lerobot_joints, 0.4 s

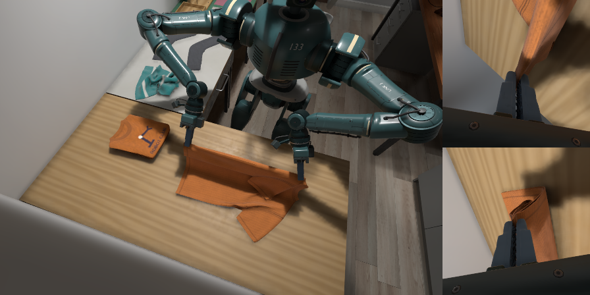R joints 100 49 -117 123 -136 57 -9, 495 -155 929, 62 14 -77, -75 -16 -64, 3. L joints 109 47 -130 137 -131 94 24, 398 276 931, 50 47 -73, -76 -16 -62, 4. Torso joints 385. Base. Camera 816 183 1673, -43 -25 -87, -52 86 1
{"right_j1.pos": 100.3, "right_j2.pos": 48.5, "right_j3.pos": -116.6, "right_j4.pos": 123.0, "right_j5.pos": -136.4, "right_j6.pos": 56.7, "right_j7.pos": -9.1, "right_grip.pos": 3, "left_j1.pos": 109.2, "left_j2.pos": 46.6, "left_j3.pos": -129.7, "left_j4.pos": 136.9, "left_j5.pos": -130.8, "left_j6.pos": 94.1, "left_j7.pos": 24.0, "left_grip.pos": 3, "t1.pos": 385.4, "forward.pos": 0.0, "left.pos": 0.0, "turn_left.pos": 0.0}

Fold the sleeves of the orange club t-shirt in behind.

{"right_j1.pos": 97.6, "right_j2.pos": 50.2, "right_j3.pos": -119.7, "right_j4.pos": 127.1, "right_j5.pos": -141.5, "right_j6.pos": 57.8, "right_j7.pos": -5.3, "right_grip.pos": 0, "left_j1.pos": 104.0, "left_j2.pos": 44.7, "left_j3.pos": -131.6, "left_j4.pos": 139.9, "left_j5.pos": -133.5, "left_j6.pos": 95.7, "left_j7.pos": 30.3, "left_grip.pos": 3, "t1.pos": 383.6, "forward.pos": -0.1, "left.pos": 0.0, "turn_left.pos": 0.0}
